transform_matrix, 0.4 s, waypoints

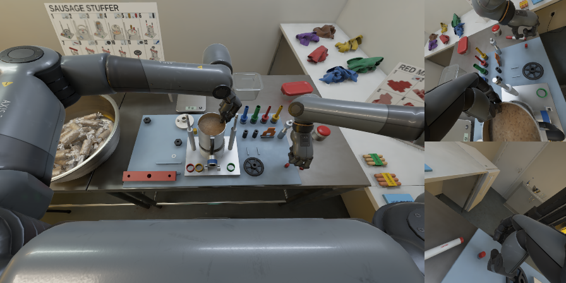R 377 -335 96, 0 0 -100, -100 -1 0, 9, tips 17 29 108, 25 64 109, 6 44 75, -13 40 66. L 490 -47 208, -20 32 -93, -47 80 37, 0, tips 18 -41 123, 24 -53 125, 6 -54 124, -14 -43 57. Base. Head 0 58. Camera 120 -1 655, 52 0 -85, -1 -100 0
right matrix: 0.008 -1.000 0.004 0.377 -1.000 -0.008 -0.002 -0.335 0.002 -0.004 -1.000 0.096; gripper: 0.009; thumb: 0.017 0.029 0.108; index: 0.025 0.064 0.109; middle: 0.006 0.044 0.075; ring: -0.013 0.040 0.066
left matrix: -0.860 -0.470 -0.198 0.490 -0.510 0.800 0.316 -0.047 0.009 0.373 -0.928 0.208; gripper: 0.000; thumb: 0.018 -0.041 0.123; index: 0.024 -0.053 0.125; middle: 0.006 -0.054 0.124; ring: -0.014 -0.043 0.057
base: 0.000 0.000 0.000
head: -0.008 1.020

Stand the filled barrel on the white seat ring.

right matrix: 0.008 -1.000 0.005 0.376 -1.000 -0.008 -0.002 -0.335 0.002 -0.005 -1.000 0.096; index: 0.025 0.063 0.109; middle: 0.006 0.044 0.074; ring: -0.013 0.040 0.067
left matrix: -0.855 -0.468 -0.225 0.491 -0.518 0.799 0.307 -0.047 0.036 0.378 -0.925 0.210; thumb: 0.026 -0.081 0.097; index: 0.022 -0.026 0.110; middle: 0.006 -0.034 0.110; ring: -0.013 -0.043 0.057
